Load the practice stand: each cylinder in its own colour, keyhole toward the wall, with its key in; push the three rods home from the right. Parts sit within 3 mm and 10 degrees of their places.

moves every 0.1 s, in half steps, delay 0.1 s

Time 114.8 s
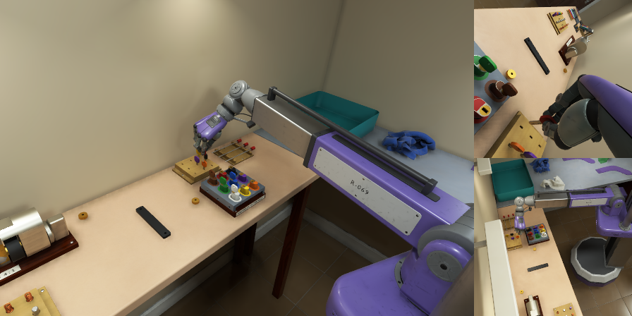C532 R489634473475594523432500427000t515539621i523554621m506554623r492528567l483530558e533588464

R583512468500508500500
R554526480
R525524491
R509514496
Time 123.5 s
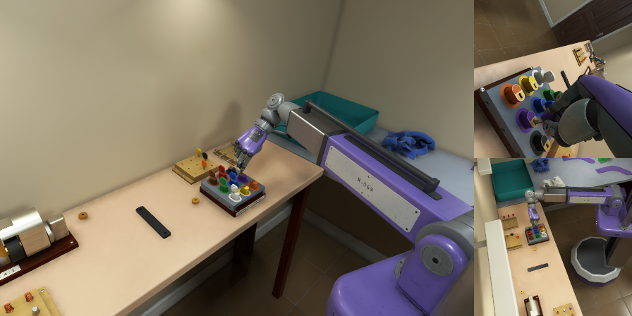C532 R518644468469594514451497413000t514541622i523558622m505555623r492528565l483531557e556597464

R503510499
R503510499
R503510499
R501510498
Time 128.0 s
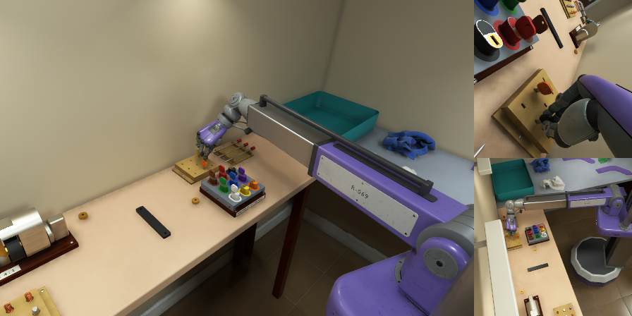C532 R484652499473594523435500424000t515539622i523555621m507553623r492529571l484530562e527603489

R527420476500502500500
R552422455r500499496l500500498
R575446434500504500500
R588470422i499495498r500500496l500501499
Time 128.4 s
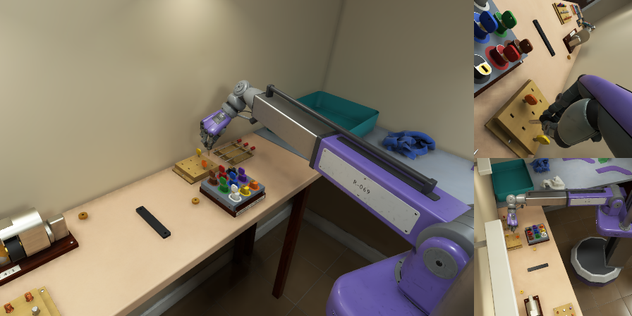C532 R491640493474594523434500425000t515539622i524555621m507553623r492528568l483530559e535592481

R589482421500504500500
R575496434
R553508453498502499500r500500497l501500500
R528512474
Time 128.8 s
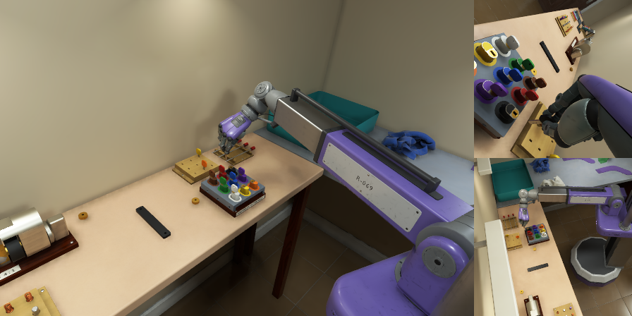C532 R506637478474593524432500427000t515539622i524555621m507553623r492529565l483531557e549591466

hold
hold
hold
hold
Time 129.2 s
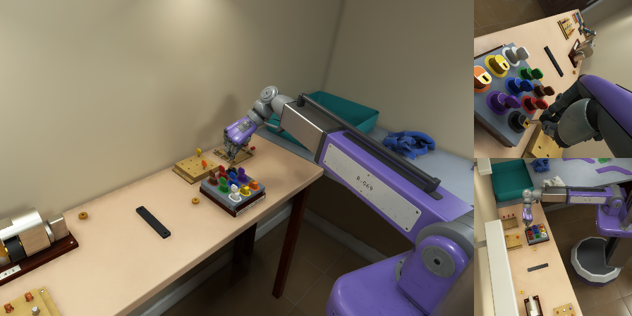C532 R508639476475594524432500427000t515539622i524555621m507553623r492528564l483531556e550592465

hold
R503500499502494501500
R503502499503490504500
R504504502503486504500
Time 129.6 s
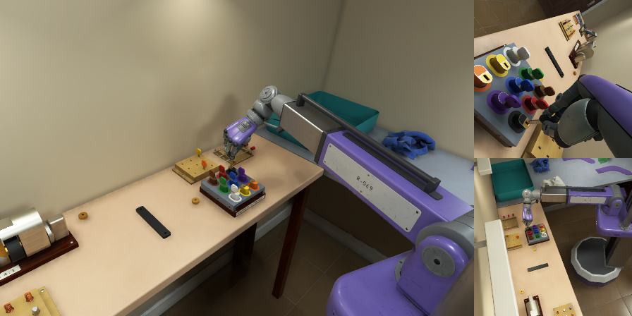C532 R508639476473593523434500424000t515539622i524555621m507553623r492528564l483531556e550592466

R504504502504486502500
R503506499
R503508499502496501500
R503510499
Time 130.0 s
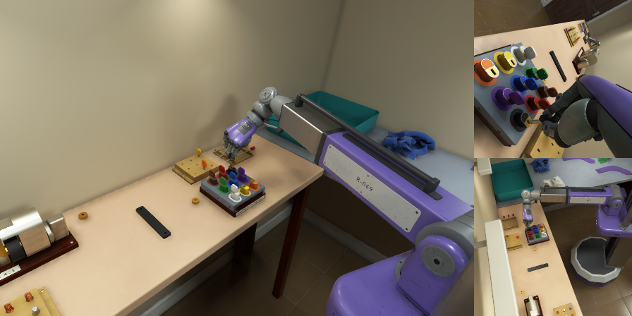C532 R508641476471593523440501420000t515539622i524555621m507553623r492528564l483531556e550594467

R503510499
R503510499i499496499m498490495
R503510499
R503512499
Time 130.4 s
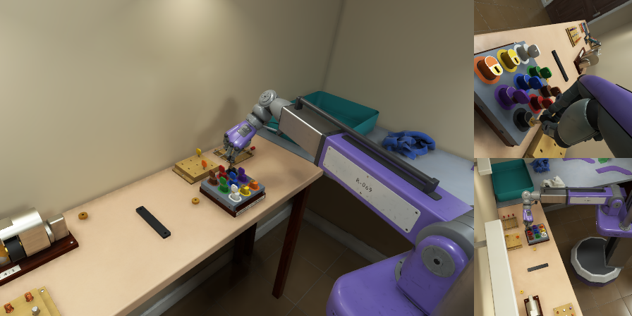C532 R508643476470593523440501420000t515539622i524555621m507553623r492528564l483531556e550596467

R503510499
R503510499
R503510499
R503510499
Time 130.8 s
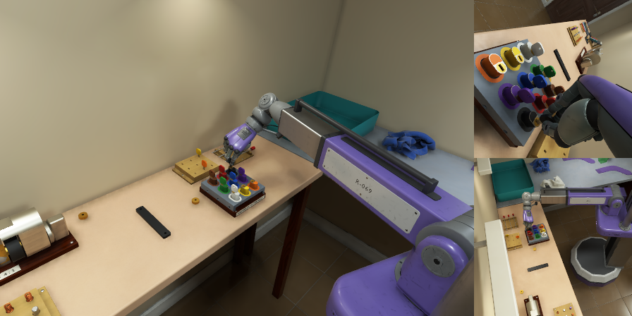C532 R508646476470593523440501420000t515539622i524555621m506553623r492528564l483531556e550598467

R503510499
R503510499
hold
hold
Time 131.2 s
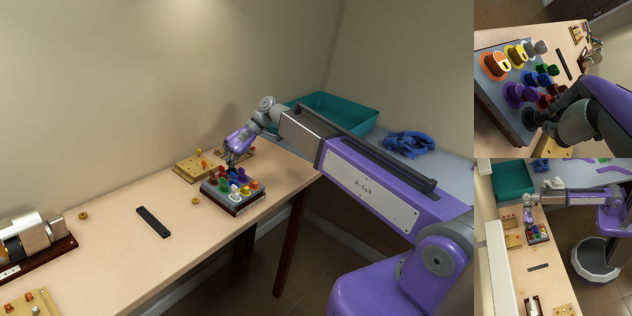C532 R508648476470593523440501420000t515539622i524555621m506553623r492528564l483531556e550600467

hold
R501500498t501509496i500497499m500495497r500500499
Rt500501500i500499500m500499500r500500499l500500501
Rt500499500i500501500m500501500r499500500l500500499
Rr499500500l501500500
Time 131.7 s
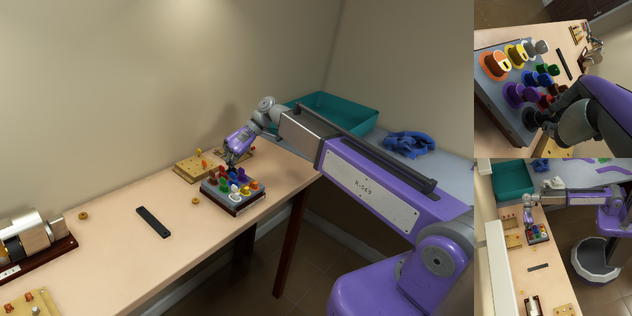C532 R508648476470593523440501420001t515538622i524555621m507554624r492528565l483531556e550600467

Rt500500499i500502501m500501500r500500499l501500500
R502496501t500499500m500501500r501500500l500500501
R502476501t500496500i500504501m500505500
R493460508t500493499i500507501m500509499r500500504l500500506
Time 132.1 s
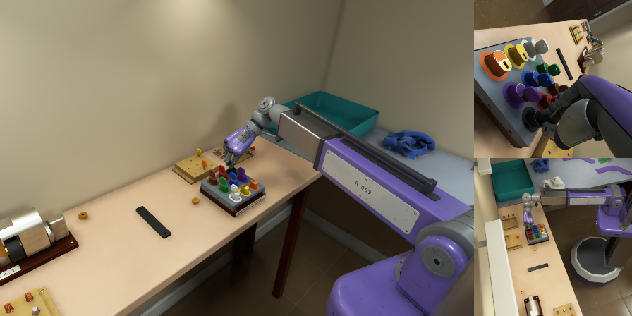C532 R508648476470593523440501420004t515537622i524557622m506555624r493528565l483531556e550599467

R464470533501502503500t500495499i500505501m500507499r499502509l500499507
R433494561503504504500t500498500l499501507
R414514578503506504500i500501500r499501504l500501505
R408522585503506504500r499501505l500502507
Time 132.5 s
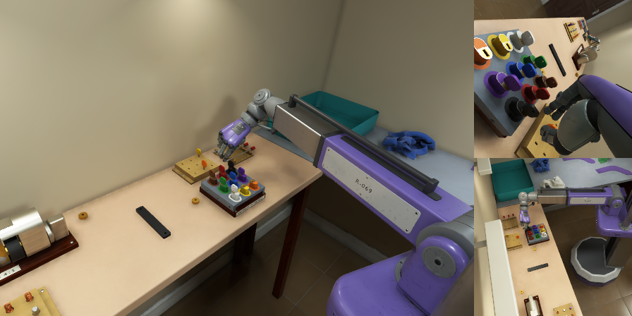C532 R499644485470592524438500421016t515532622i524563623m507563623r492530573l482531563e540597477

R412522582503506504500l500501506
R419522577504506505500l500501505
R436516559r500501501
R456510540503502504500l500501502
